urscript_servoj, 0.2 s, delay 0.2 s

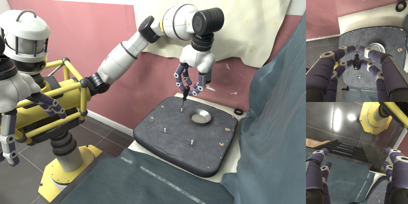R joints 126 20 -65 101 125 -115 -30, 479 -83 218, 0 0 -100, -58 81 0, 202, tips 29 -117 235, 29 116 235, -29 116 235, -29 -116 235. L joints 160 38 -141 72 -53 116 24, 654 605 236, -22 16 -96, 96 19 -19, 11, tips 29 19 235, 29 -18 235, -29 -22 235, -29 24 235. Torso joints 222. Camera 1106 -32 672, -62 53 -58, 65 76 0
servoj([2.2027, 0.3531, -1.1318, 1.7704, 2.1893, -2.0107, -0.5290]) # right
rq_move(0) # right
set_thumb([0.029, -0.117, 0.235]) # right
set_index([0.029, 0.116, 0.235]) # right
set_middle([-0.029, 0.116, 0.235]) # right
set_ring([-0.029, -0.116, 0.235]) # right
servoj([2.8007, 0.6685, -2.4642, 1.2537, -0.9283, 2.0169, 0.4239]) # left
rq_move(241) # left
set_thumb([0.029, 0.019, 0.235]) # left
set_index([0.029, -0.018, 0.235]) # left
set_middle([-0.029, -0.022, 0.235]) # left
set_ring([-0.029, 0.024, 0.235]) # left
set_torso([0.222])

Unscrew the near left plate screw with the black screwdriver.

servoj([2.7518, 0.6824, -2.3860, 1.2335, -0.9767, 2.0116, -0.3283]) # left
rq_move(240) # left
set_thumb([0.029, 0.019, 0.234]) # left
set_middle([-0.029, 0.026, 0.209]) # left
set_ring([-0.029, -0.026, 0.209]) # left
